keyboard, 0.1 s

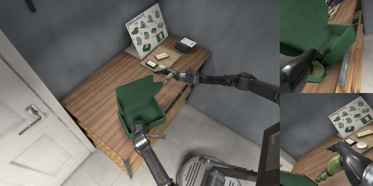R 116 759 654, -90 37 -25, -29 -7 95, 96, tips 15 -12 123, 21 101 126, 4 106 125, -12 107 122, -28 104 102. L 5 872 340, -2 100 6, 12 7 -99, 0, tips 19 -43 122, 21 -55 126, 4 -50 123, -12 -46 120, -28 -51 109. Base. Camera 1770, 0 82 58, 100 0 0

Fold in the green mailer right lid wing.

R> d4 s9
